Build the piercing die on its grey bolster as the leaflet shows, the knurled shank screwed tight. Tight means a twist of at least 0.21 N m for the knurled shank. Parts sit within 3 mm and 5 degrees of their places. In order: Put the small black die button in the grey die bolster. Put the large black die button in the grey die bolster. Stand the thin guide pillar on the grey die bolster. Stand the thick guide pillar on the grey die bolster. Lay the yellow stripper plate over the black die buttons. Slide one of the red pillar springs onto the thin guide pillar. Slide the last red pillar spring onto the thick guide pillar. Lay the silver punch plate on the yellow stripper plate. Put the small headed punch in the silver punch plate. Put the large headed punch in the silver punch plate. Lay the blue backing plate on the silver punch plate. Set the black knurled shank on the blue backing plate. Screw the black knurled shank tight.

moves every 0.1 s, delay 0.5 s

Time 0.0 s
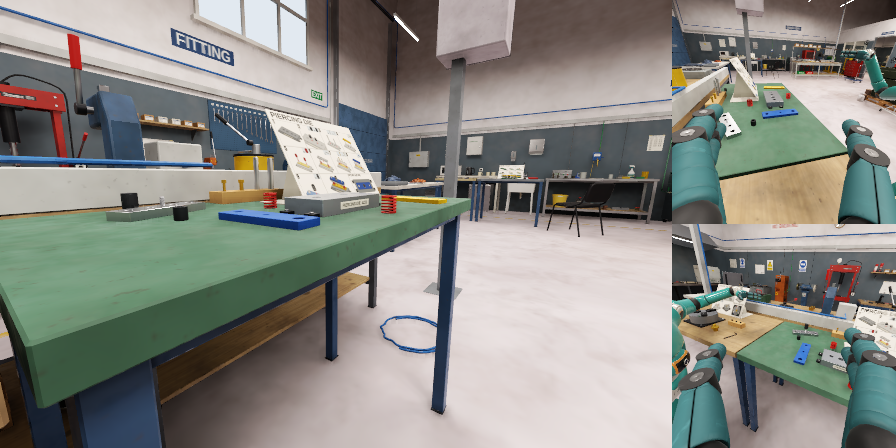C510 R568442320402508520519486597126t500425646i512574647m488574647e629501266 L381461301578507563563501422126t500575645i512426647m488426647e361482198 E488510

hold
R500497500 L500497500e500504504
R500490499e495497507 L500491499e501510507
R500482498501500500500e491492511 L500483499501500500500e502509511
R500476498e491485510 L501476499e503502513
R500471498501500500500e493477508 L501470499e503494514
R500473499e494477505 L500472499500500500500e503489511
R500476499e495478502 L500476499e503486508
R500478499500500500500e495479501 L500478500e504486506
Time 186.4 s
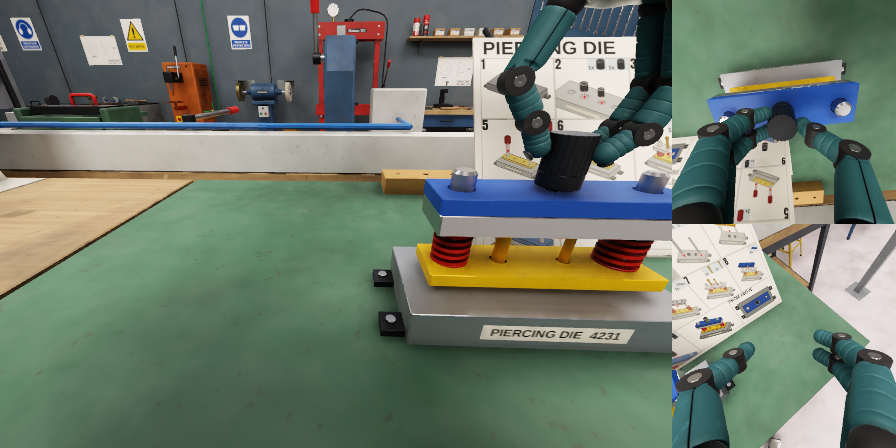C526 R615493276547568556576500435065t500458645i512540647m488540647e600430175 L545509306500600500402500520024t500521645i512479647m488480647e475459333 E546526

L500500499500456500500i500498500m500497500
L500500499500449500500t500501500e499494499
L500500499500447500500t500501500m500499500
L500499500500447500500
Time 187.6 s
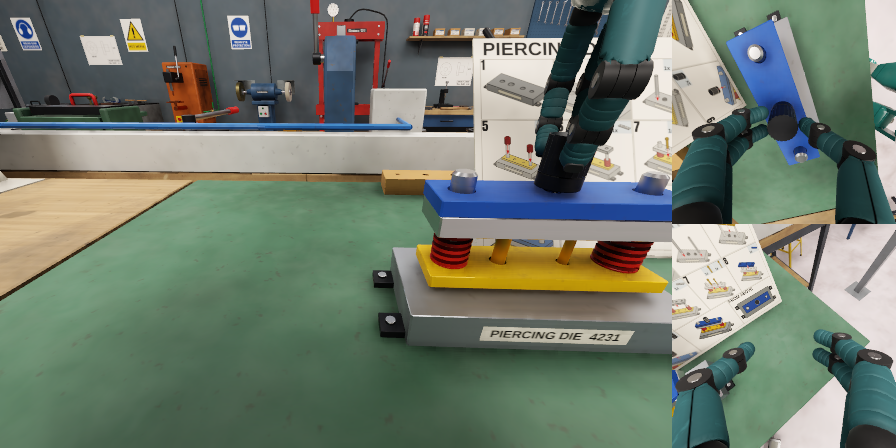C526 R615493276547568556576500435065t500458645i512540647m488540647e600430175 L545509306500600499473499404033t500525645i512475646m488475647e475456333 E546526

L500500501500448500500
L501500500500447500500
L501500501500447500500
L500500501500447500500e499492498
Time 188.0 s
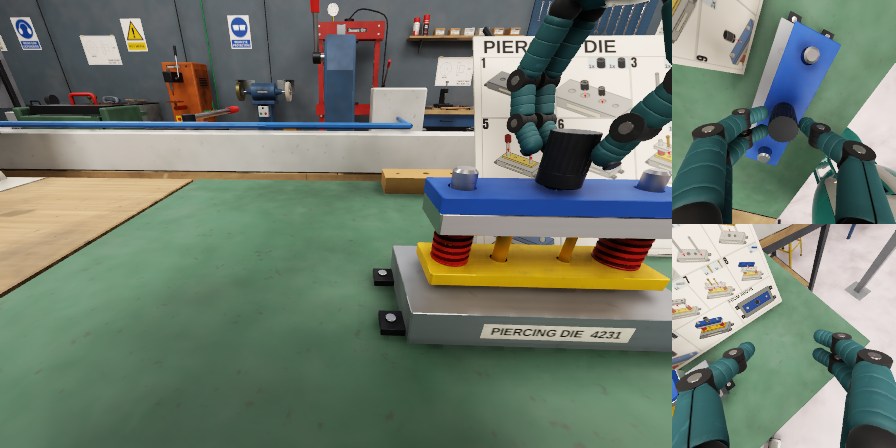C526 R615492276547568556576500435065t500458645i512540647m488540647e600430174 L545509306500600500549500413033t500525645i512475646m488475647e475453332 E546526

L500500501500447500500
L500499501501447500500
L500501500500447500500
L500500500500448500500
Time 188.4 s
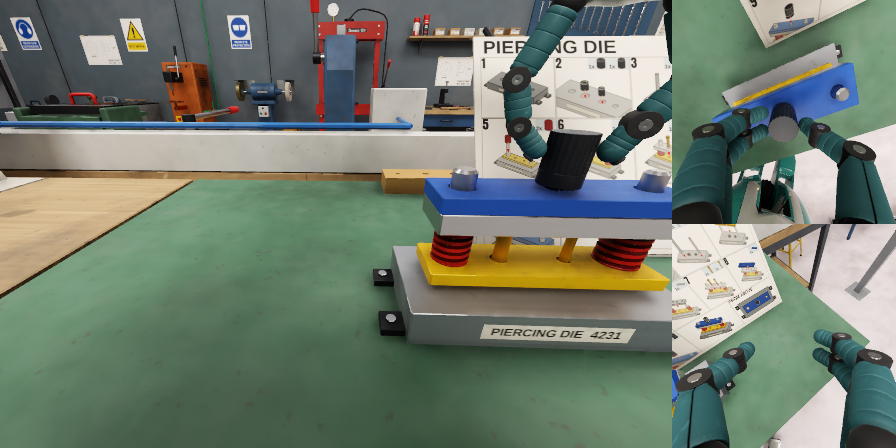C526 R615492276547568556576500435065t500458645i512540647m488540647e600430175 L545509306500600500598500482033t500525645i512475646m488475647e476452332 E546526

L499500501500447500500
L499500501500447500500
L499500500500447500500e499492499
L499500500500448500500
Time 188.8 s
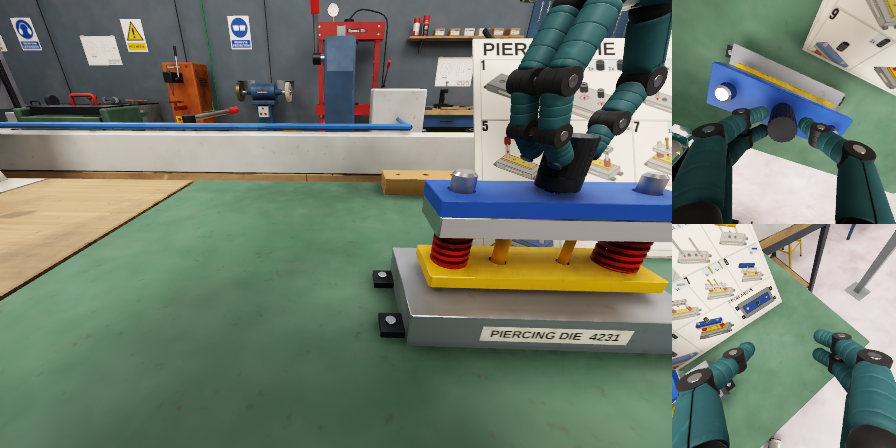C526 R615493276547568556576500435065t500458645i512540647m488540647e600430175 L545509307500600500588500548033t500525645i512475646m488475647e475450332 E546526

L499499500500448500500
L500499500500448500500
L499500500500448500500
L499500500500455500500
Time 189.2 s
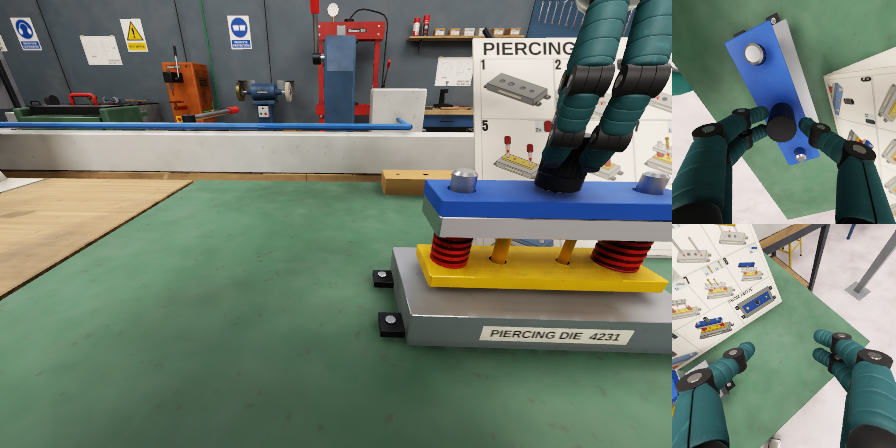C526 R615493276547568556576500435065t500458645i512540647m488540647e600430175 L545509307500600500528500596033t500525645i512475646m488475647e475447331 E546526

L500500500500464500500
L500500500500479500500
hold
hold
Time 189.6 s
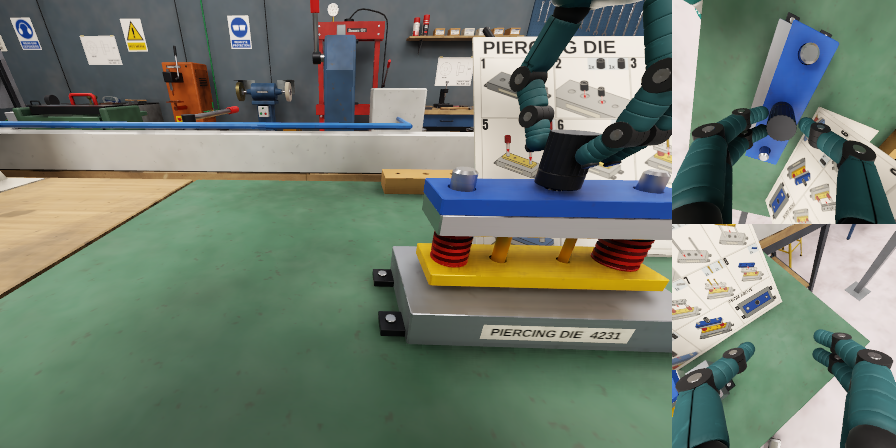C526 R615492276547568556576500435065t500458645i512540647m488540647e600430175 L545509307500600499453501588033t500525645i512475646m488475647e474445331 E546526

hold
L500500500500501500500t500495500i500505500m500506500
L500500500500503500500
L500500500500505500500t500495500i500505500m500506500
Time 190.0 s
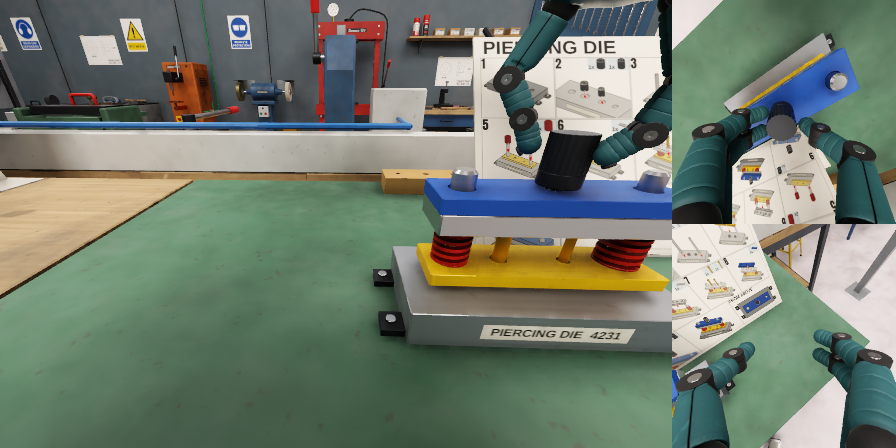C526 R615493276547568556576500435065t500458645i512540647m488540647e600430175 L545509307500600500420501560033t500525645i512475646m488475647e474444331 E546526

L500501500500508500500t500498500i500499500m500501499
L500501500500516500500t500495498i500504498m500505498
L500501500500525500500t500489496i500509497m500509497e500500500
L500500500500538500500
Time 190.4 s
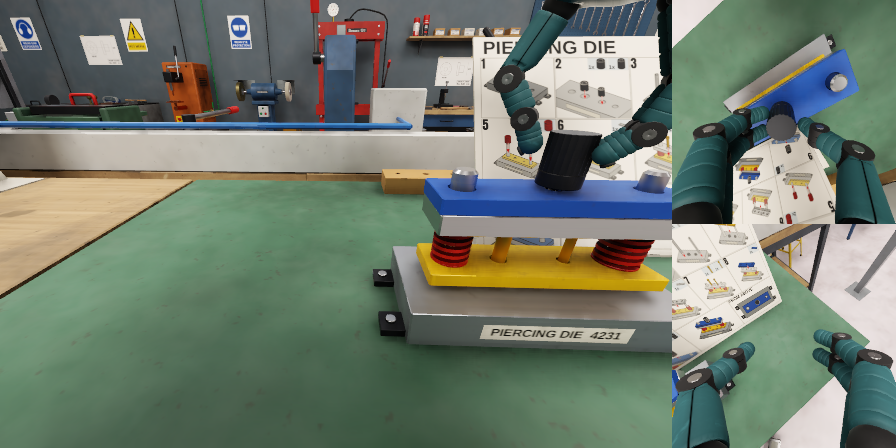C526 R615493276547568556576500435065t500458645i512540647m488540647e600430175 L545509307501600499421501561027t500522645i512478647m488479647e474444331 E546526

L500500500500549500500t500491497
L500500500500555500500
L500500500500555500500t500489496i500509497m500510497
L500500500500556500500t500488495i500510497
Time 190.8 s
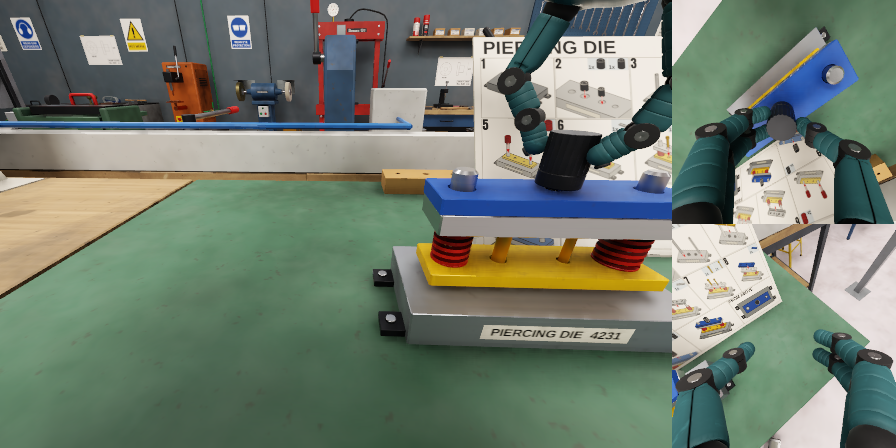C526 R615493276547568556576500435065t500458645i512540647m488540647e600430175 L545509307501600499437501578024t500520645i512478646m488480647e474444331 E546526

L500500500501556500500t500486495i500511497m500512496
L500500500501556500500
L500500500500556501500e501503500
L499500500500555501500
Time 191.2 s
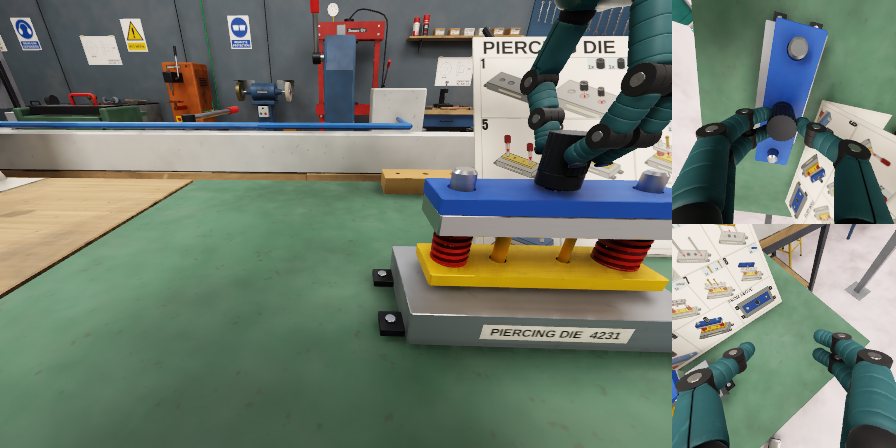C526 R615493276547568556576500435065t500458645i512540647m488540647e600430175 L545509307501600499509501600023t500520645i512479646m488480647e474447331 E546526

L499500500500556500500
L499500500500556500500
L499500500500555500500
L499500500500555500500
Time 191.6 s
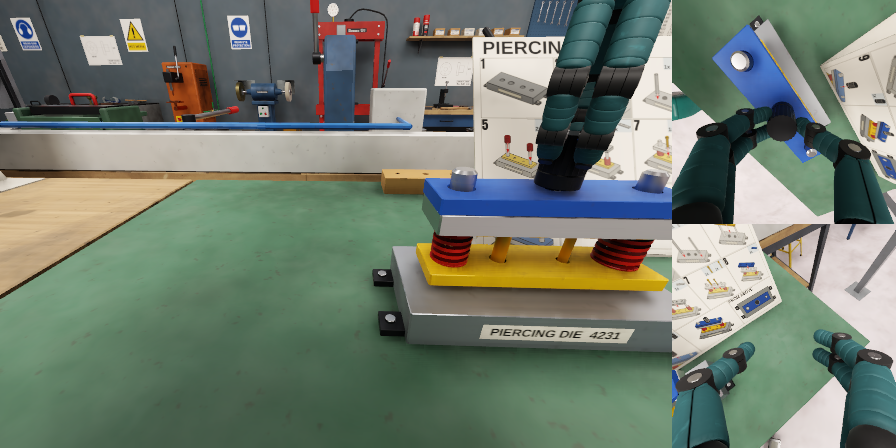C526 R615493276547568556576500435065t500458645i512540647m488540647e600430175 L546509306500600499579500561023t500520645i512479646m488481646e475450332 E546526

L499500501500555500500
L499500501500556500500e500502500
L499500500500556500500
L499500500500556500500
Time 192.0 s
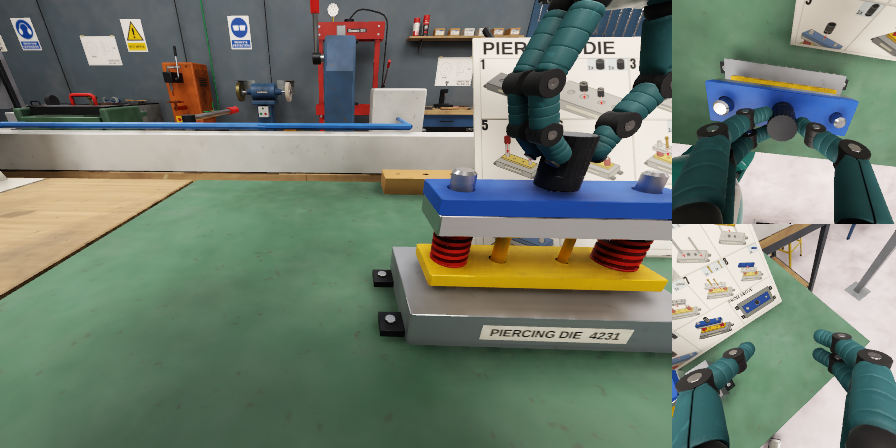C526 R615493276547568556576500435065t500458645i512540647m488540647e600430175 L545509306500600500599500484023t500520645i512480646m488481646e476452332 E546526

L500500501500556500500
L500500501500555500500
L500500501500555500500
L500500501500556500500
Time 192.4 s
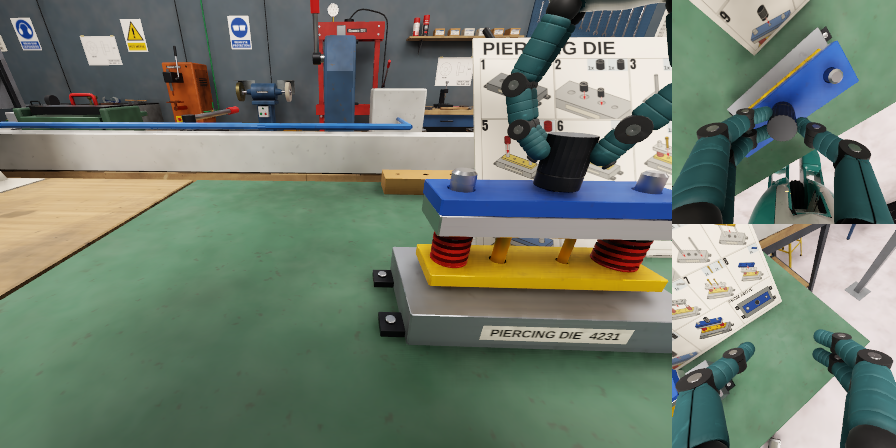C526 R615493276547568556576500435065t500458645i512540647m488540647e600430175 L545510306500600500555500417023t500520645i512480646m488481646e475454332 E546526

L500500501500556500500
L500500500500556500500e499501501
L500500501500556500500
L500500501500556500500
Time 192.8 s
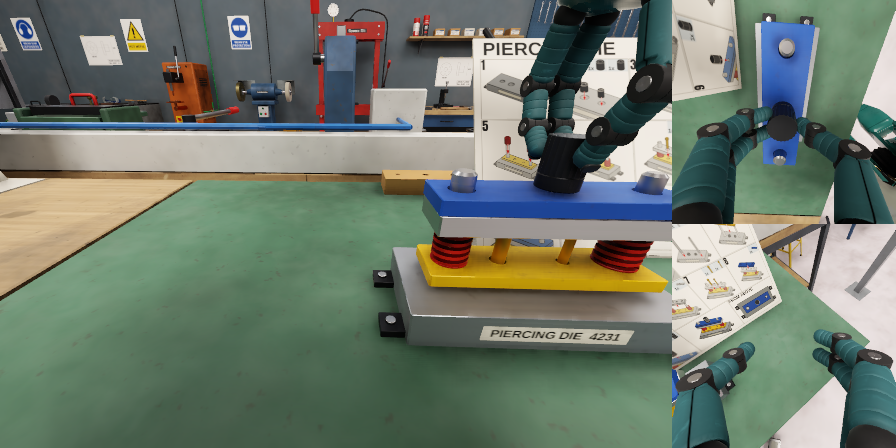C526 R615493276547568556576500435065t500458645i512540647m488540647e600430175 L545510306500600500477500403023t500520645i512480646m488481646e476456333 E546526

L500500501499554500500
L500500501499547500500
L500500501500539500500
L500500500501523500500
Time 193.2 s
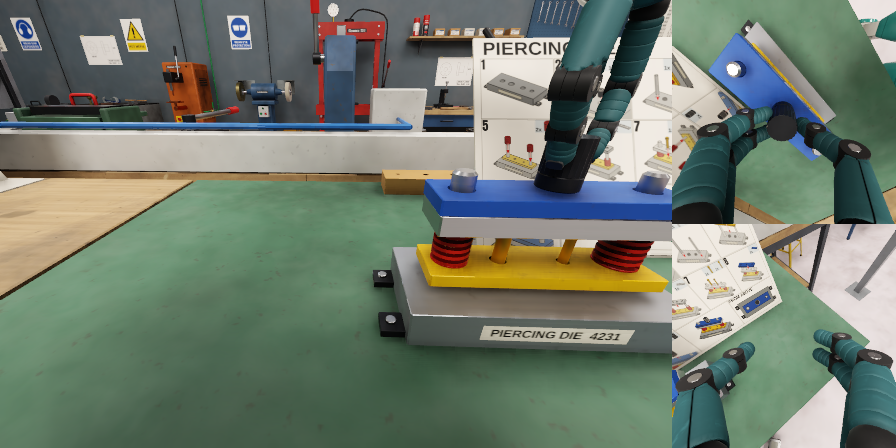C526 R615493276547568556576500435065t500458645i512540647m488540647e600430175 L545509306500600500413500451023t500520645i512480646m488481646e475457333 E546526

hold
hold
hold
L500500500500499500500t500493498i500505499m500505499
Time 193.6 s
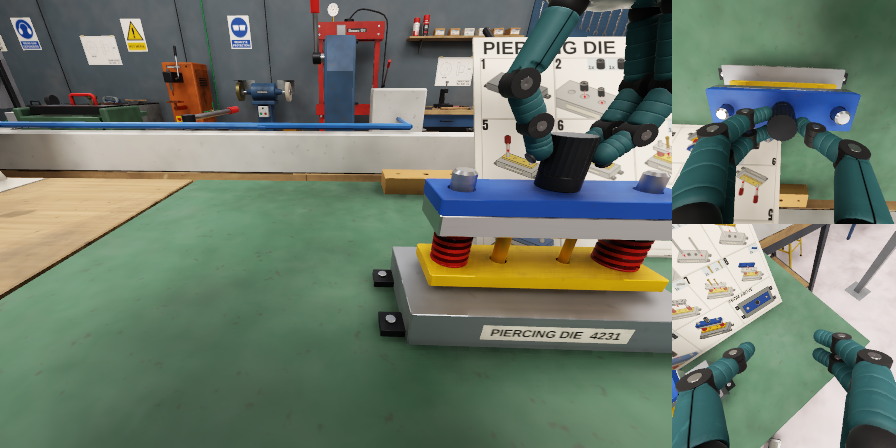C526 R615493276547568556576500435065t500458645i512540647m488540647e600430175 L545509306501600499402501519023t500520645i512479646m488481646e475459333 E546526

L500500500500497500500t500501500i500501500m500501500
L500500500500493500500t500501500i500499500m500499500
L500500500500486500500t500502500i500497500m500497500
L500500500500470500500t500502500i500497500
L500500499500455500500t500502500e499494499
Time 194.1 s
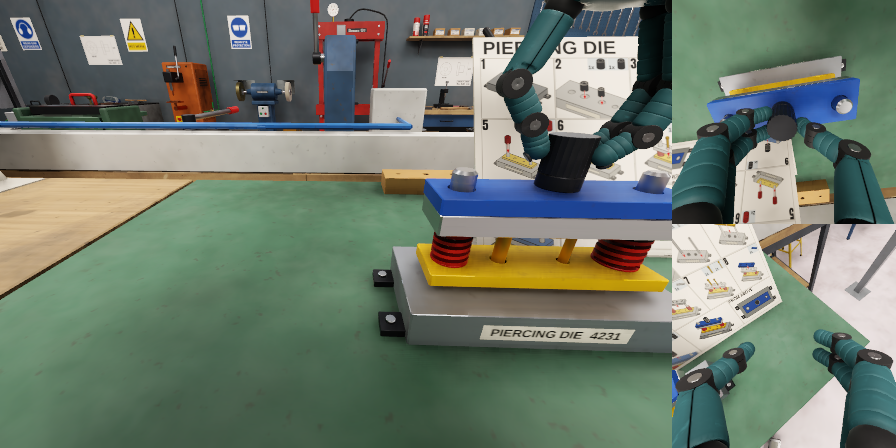C526 R615493276547568556576500435065t500458645i512540647m488540647e600430175 L545509306501600500403501525023t500520645i512479646m488481646e475459333 E546526

L500500499500448500500t500502500m500498500
L500500499500446500500
L500501499500446500500t500501500
L501500500500447500500
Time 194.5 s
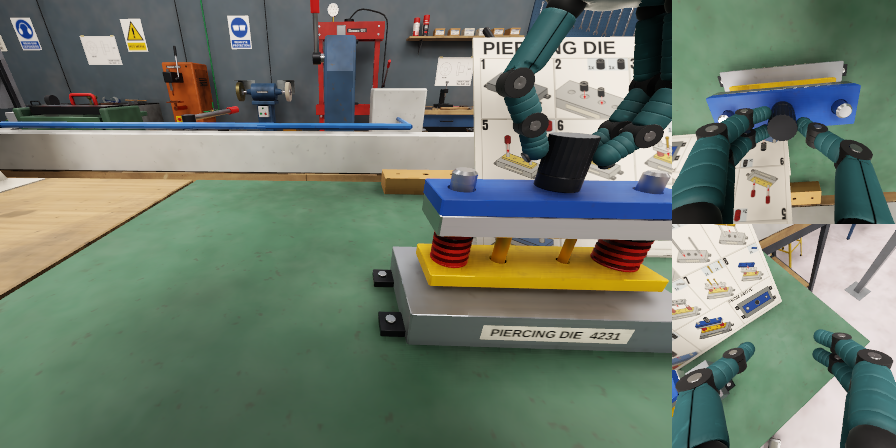C526 R615493276547568556576500435065t500458645i512540647m488540647e600430175 L545509306501600500400500509028t500523645i512477647m488478647e475459333 E546526

L501499500500447500500
L501500499500446499500e499494500
L501500499500446499500
L500500500500446500500
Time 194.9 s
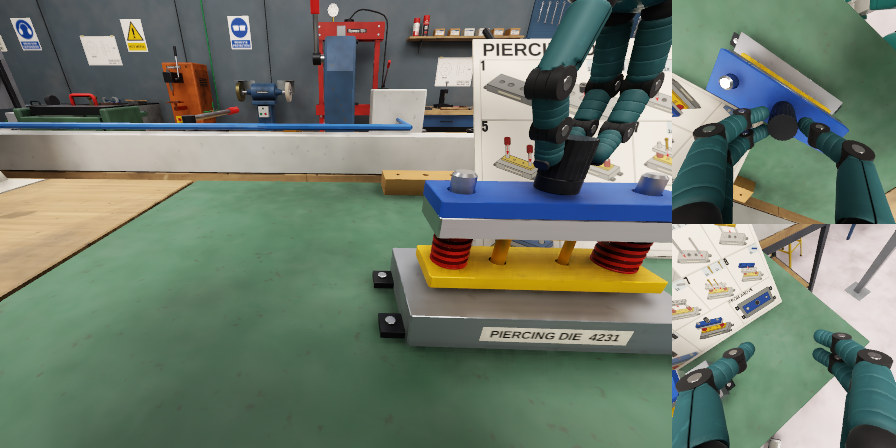C526 R615493276547568556576500435065t500458645i512540647m488540647e600430175 L545510306500600500422500437032t500525645i512476647m488476647e476458333 E546526

L501499501500447500500
L501500501500447500500
L500500501500446500500
L500500501500446500500e500493499
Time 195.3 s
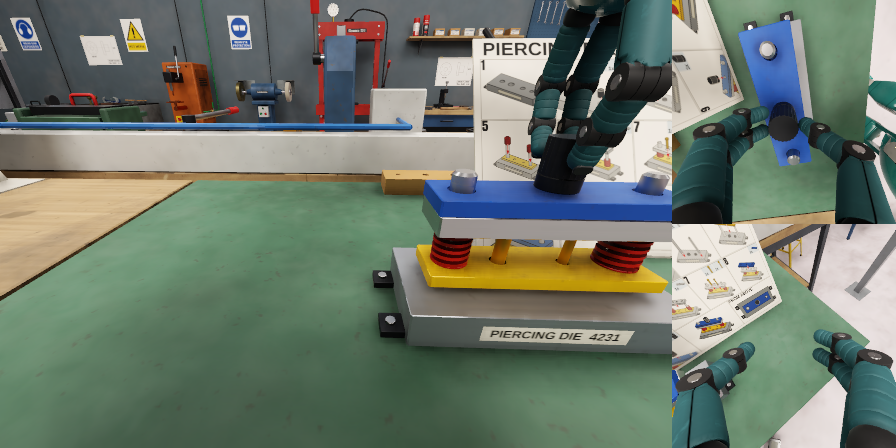C526 R615493276547568556576500435065t500458645i512540647m488540647e600430175 L545510306501600500490500401032t500525645i512476647m488476647e475455333 E546526

L500500500500447500500
L501500500500446500500
L500500501500446500500
L500500501500446500500
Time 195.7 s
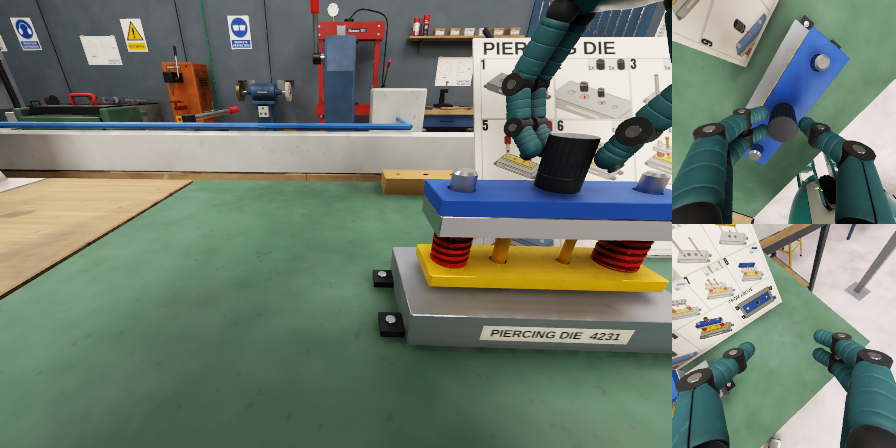C526 R615493276547568556576500435065t500458645i512540647m488540647e600430175 L545510306501600500564499423032t500525645i512476647m488476647e475454332 E546526

L500500501500446500500
L500500500500447500500
L499500500500446500500e500491498
L499500501500446500500
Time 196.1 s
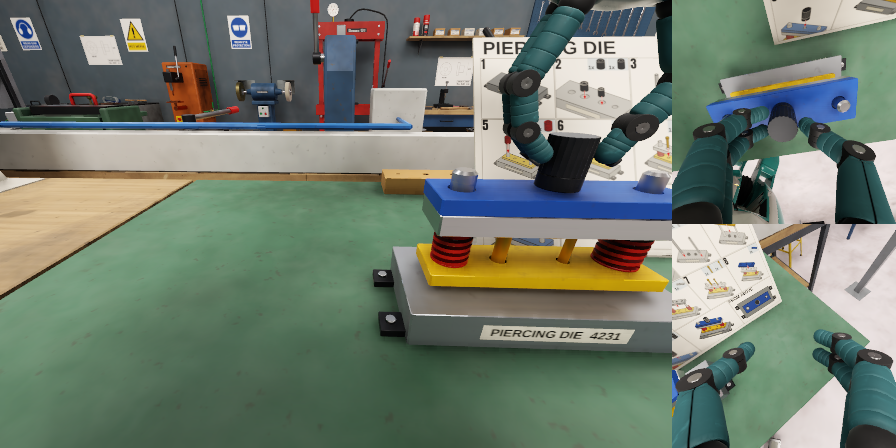C526 R615493276547568556576500435065t500458645i512540647m488540647e600430175 L546509306501600499600499492032t500525645i512476647m488476647e475452332 E546526

L499500501500446500500
L499500500500446500500
L499500500500447500500
L499500500500447500500
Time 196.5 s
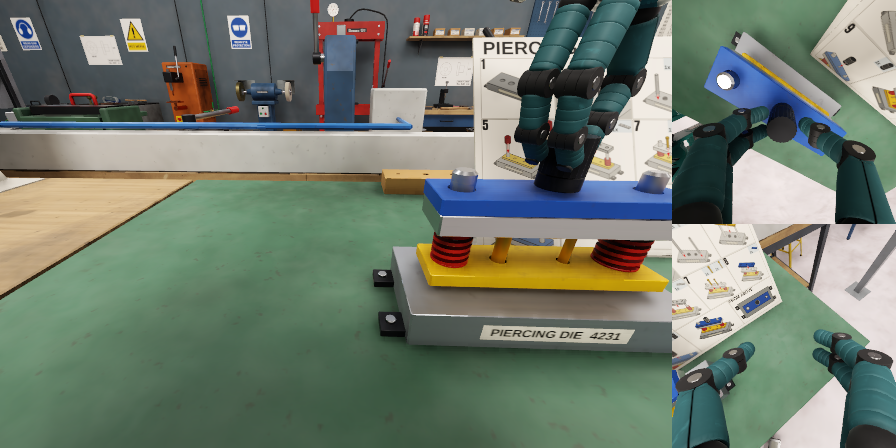C526 R615493276547568556576500435065t500458645i512540647m488540647e600430175 L545510306501600500576500565032t500525645i512476647m488476647e475449332 E546526

L500500500500446500500
L500499500500448500500e500491497
L499500500500454500500
L499500500500463500500
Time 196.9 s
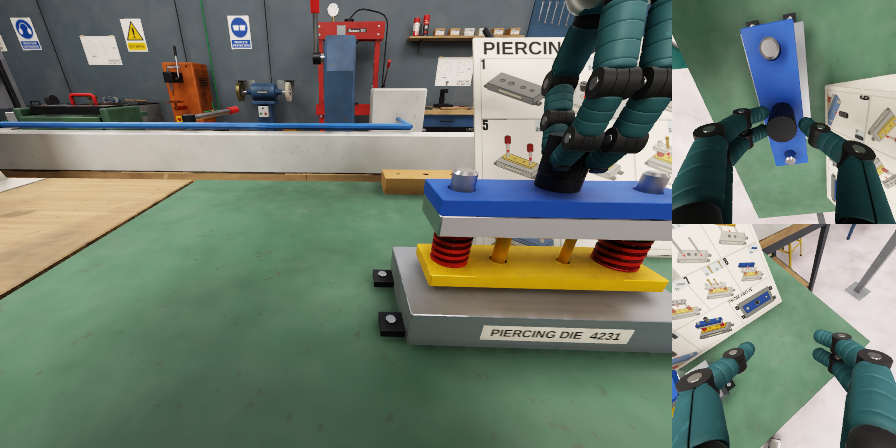C526 R615493276547568556576500435065t500458645i512540647m488540647e600430175 L545509307501600500506500600032t500525645i512476647m488476647e474447331 E546526

L500501500500479500500
L501499500500493500500
L500500500500499500500
hold
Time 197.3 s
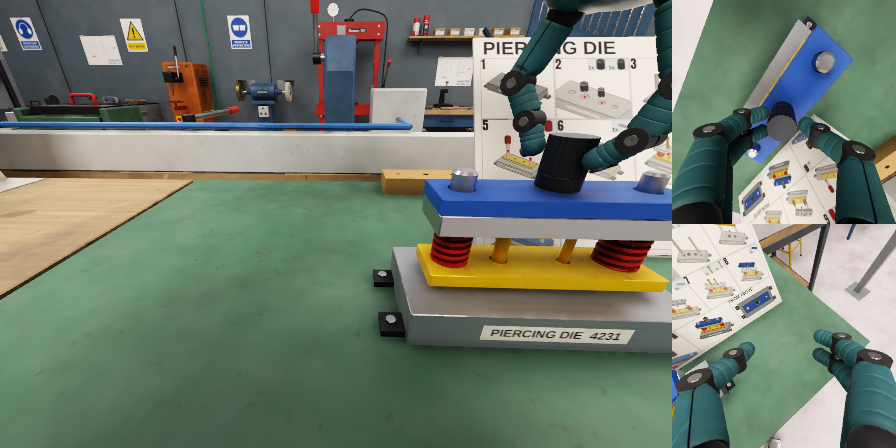C526 R615493276547568556576500435065t500458645i512540647m488540647e600430174 L545510307500600500435500576032t500525645i512476647m488476647e474444330 E546526

Lt500496500i500504500m500505500
L500500500500501500500t500495500i500505500m500506500
L500500500500503500500t500495500i500505500m500506500
L500500500500505500500t500495500i500500499m500501500
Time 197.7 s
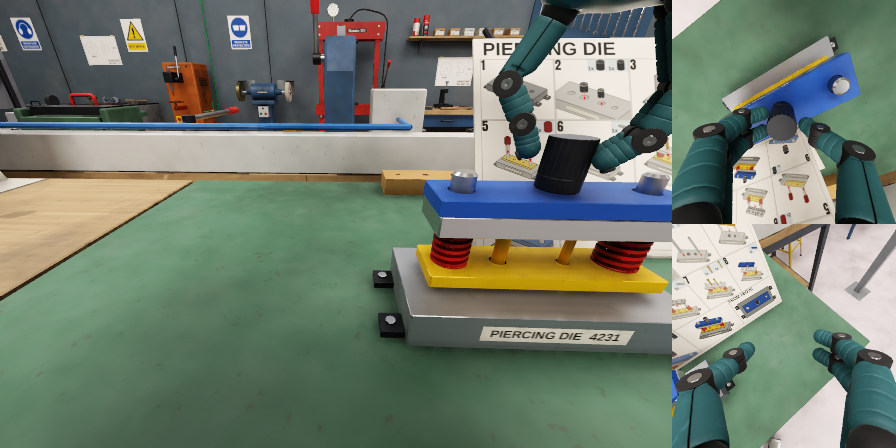C526 R615493276547568556576500435065t500458645i512540647m488540647e600430175 L545510307500600500417500556032t500525645i512476647m488476647e474444330 E546526

L500500500500508500500t500496499i500503499m500504499
L500500500500516500500t500491497i500508498m500508497
L500500500500525500500t500486494i500513496m500513495
L500500500500538500500t500486494m500513495
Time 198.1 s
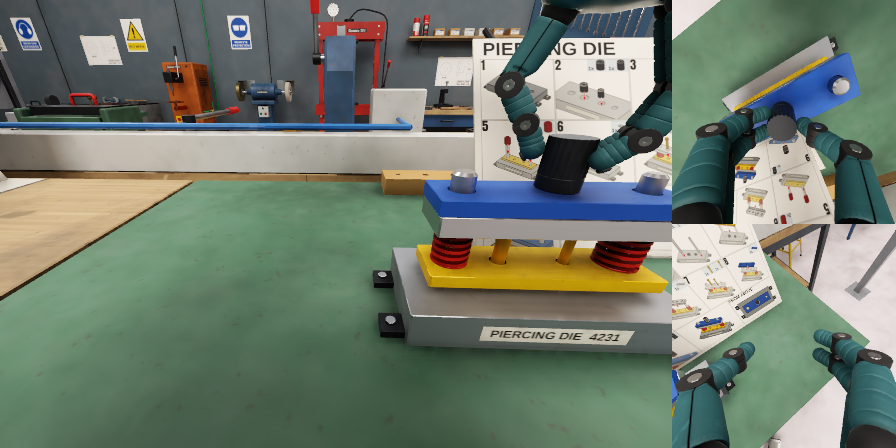C526 R615493276547568556576500435065t500458645i512540647m488540647e600430175 L545510307500600500418500557025t500521646i512478647m488480647e474444330 E546526

L500500500500550500500t500485494i500513496m500514495
L500499500500555501500
L500499500500555501500
L500500500500557500500
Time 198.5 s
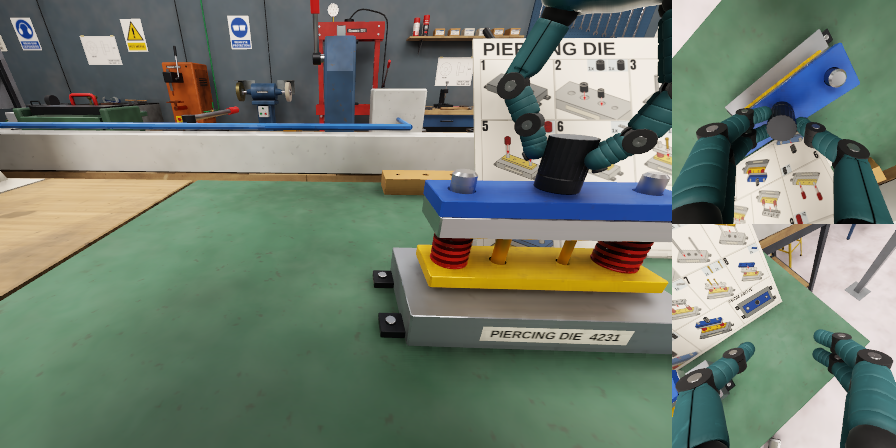C526 R615493276547568556576500435065t500458645i512540647m488540647e600430175 L545510307501600500433500575023t500520645i512479646m488480647e474445331 E546526

L500500500500557500500e500503501
L500499500500557500500
L500499500500556500500
L500500500500556500500
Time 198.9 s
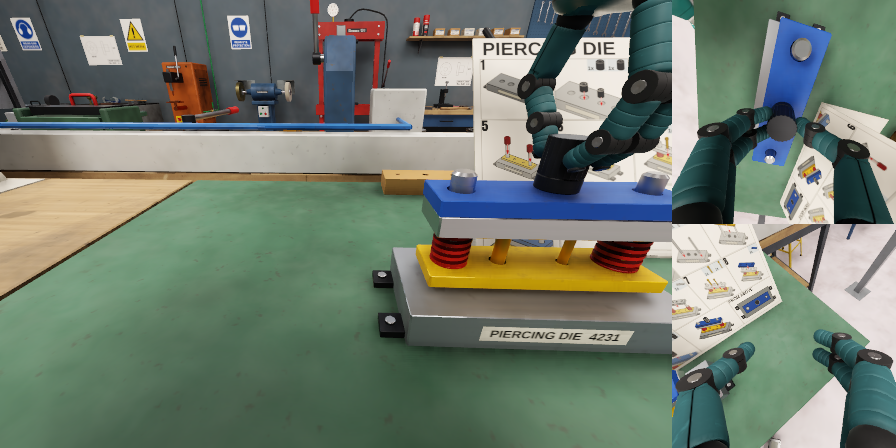C526 R615493276547568556576500435065t500458645i512540647m488540647e600430175 L545510307500600500514500599022t500519645i512480646m488481647e475448331 E546526

L500500500500556500500
L499499500500556500500
L499500500500556500500
L499500500500556500500
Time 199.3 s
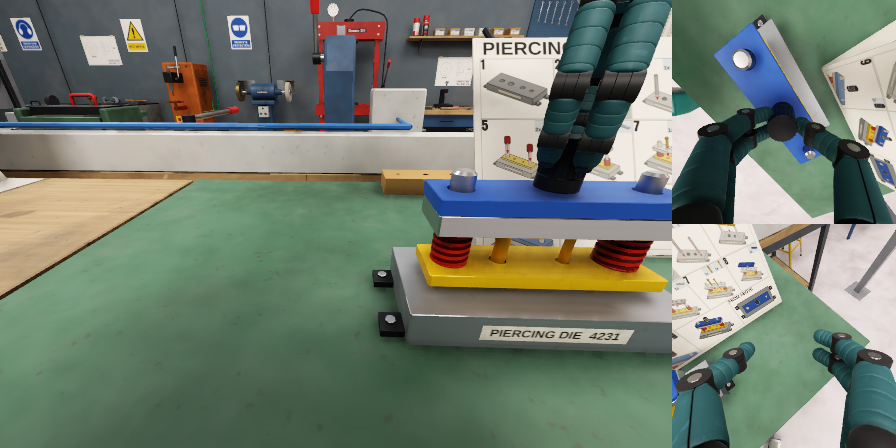C526 R615493276547568556576500435065t500458645i512540647m488540647e600430175 L545510306500600499577500564022t500520645i512480646m488481647e475450332 E546526

L499499500500556500500e500501500
L500500500500556500500
L500500500500556500500
L499499500500556500500
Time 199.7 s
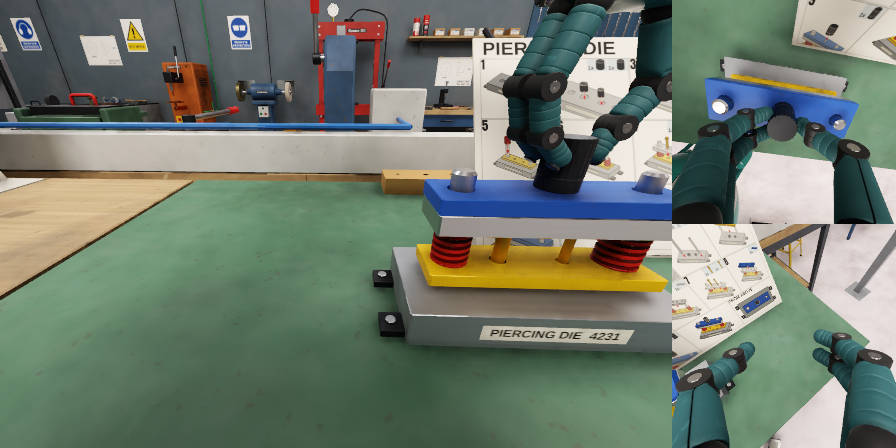C526 R615493276547568556576500435065t500458645i512540647m488540647e600430175 L545510306500600499599500487022t500520645i512480646m488481647e475453332 E546526

L499500500500556500500
L500500501500556500500
L500499501500557500500
L500500501500557500500
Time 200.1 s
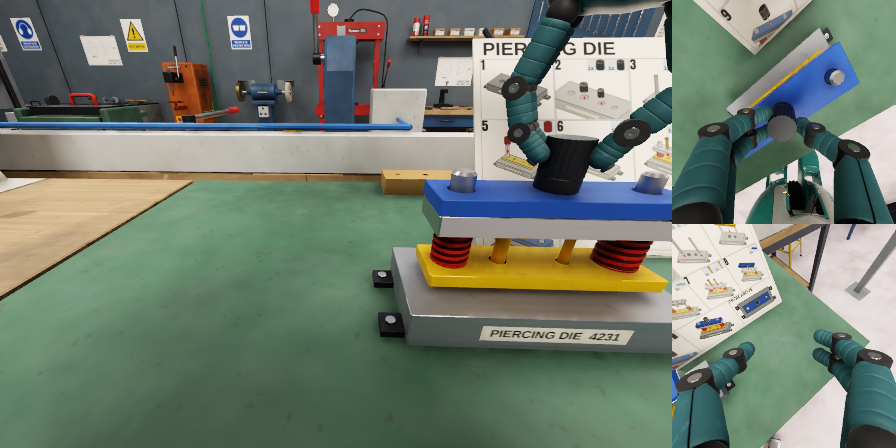C526 R615493276547568556576500435065t500458645i512540647m488540647e600430175 L545510306500600500557500418022t500520645i512480646m488481647e476454332 E546526

L500500500500556500500e499501501
L500499501500556500500
L500499501500556500500
L500500501500556500500
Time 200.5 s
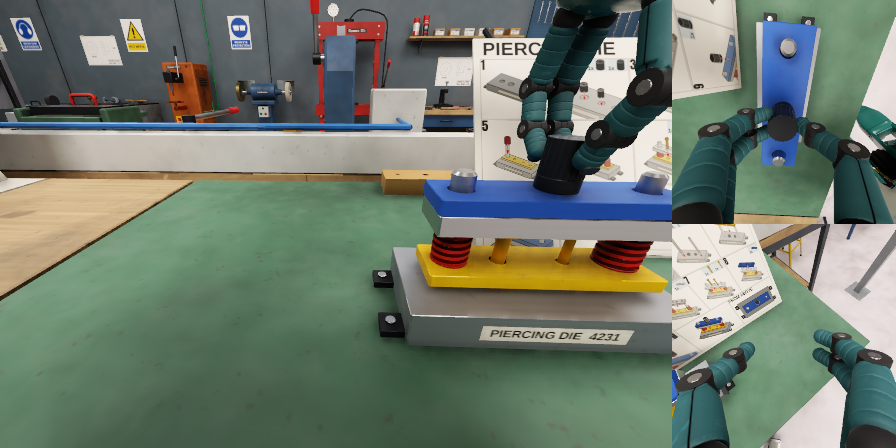C526 R615493276547568556576500435065t500458645i512540647m488540647e600430175 L545510306500600500477500403022t500520645i512480646m488481647e476457333 E546526

L500500501500554500500
L500500501500548500500
L500500501500539501500
L500499500500522501500
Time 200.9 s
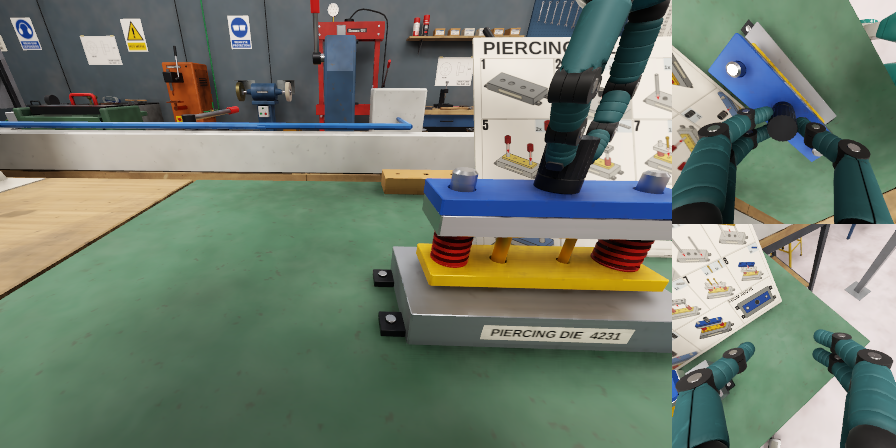C526 R615493276547568556576500435065t500458645i512540647m488540647e600430175 L545510306500600500413500451022t500520645i512480646m488481647e475458333 E546526

L500499500500508500500
hold
Li500511497m500512496
hold
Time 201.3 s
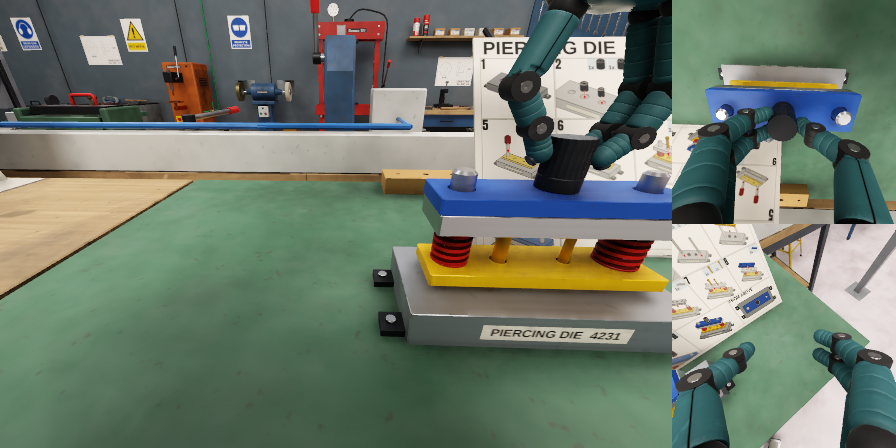C526 R615493276547568556576500435065t500458645i512540647m488540647e600430175 L545510306500600500402500519022t500520645i512480646m488481647e475459333 E546526

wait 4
L500499500500499500500t500492497i500506498m500506498
L500499500500497500500t500499500i500501500m500501500
L500499500500492500500t500502500i500498500m500499500
L499499500500486500500t500503500i500497500m500497500
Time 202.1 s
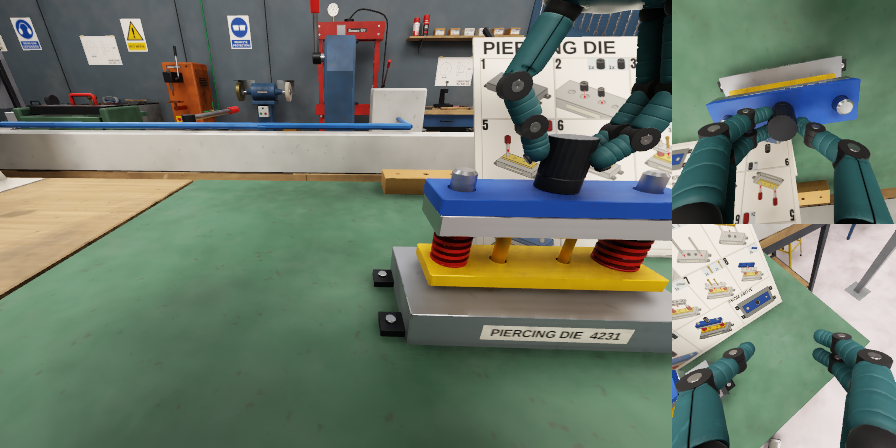C526 R615493276547568556576500435065t500458645i512540647m488540647e600430175 L545510306500600500403500526022t500520645i512480647m488481647e475460333 E546526

L499499499500470500500t500503500i500496500m500496500
L500500499500455500500e500494499
L500501499500447500500
L500500500500445500500t500501500
L500500499500445500500t500501500i500501500
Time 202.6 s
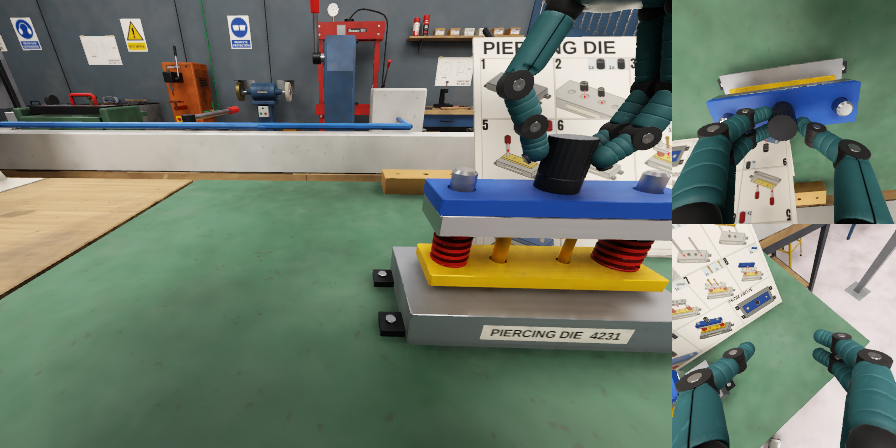C526 R615493276547568556576500435065t500458645i512540647m488540647e600430175 L545510306501600500402501518026t500522646i512478647m488479647e475459333 E546526

L501500500500446500500
L501500499500446500500
L501500499500445500500e500494499
L501500500500445500500
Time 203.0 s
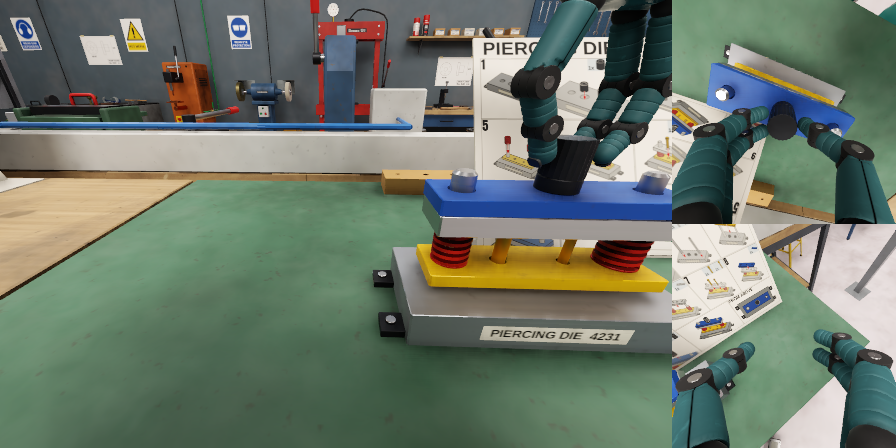C526 R615493276547568556576500435065t500458645i512540647m488540647e600430175 L544510306500600500412500453032t500524646i512475647m488476647e475458333 E546526

L501500501500445500500
L501500500500446500500
L500499500501446500500
L500500500501445500500
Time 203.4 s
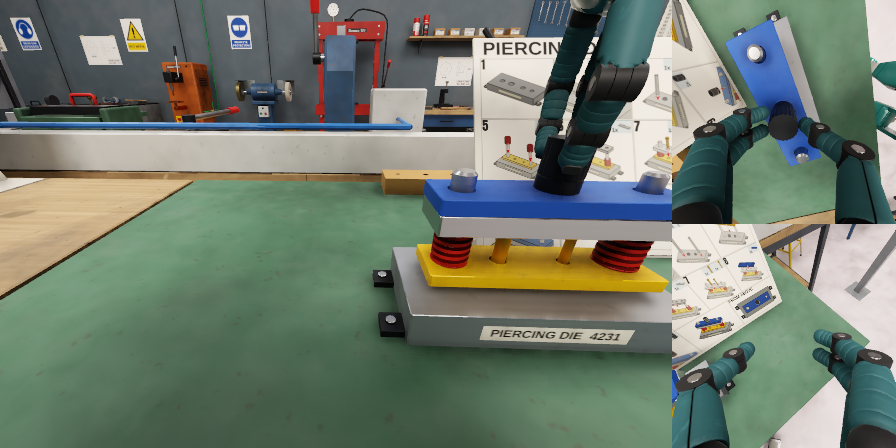C526 R615493276547568556576500435065t500458645i512540647m488540647e600430175 L545510306500600500472500404032t500525646i512476647m488476647e476456333 E546526

L500500501500445500500e499493499
L500500501500446500500
L501499501500445500500
L501500501500445500500
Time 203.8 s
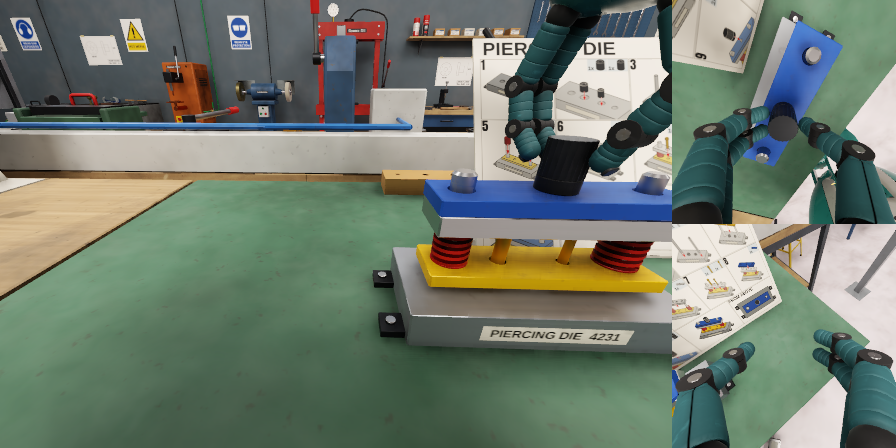C526 R615493276547568556576500435065t500458645i512540647m488540647e600430175 L545510306500600499551499414032t500525646i512476647m488476647e476455332 E546526

L500500501501446500500
L499500501501446500500
L499500500500446500500e499493499
L500500500500446499500
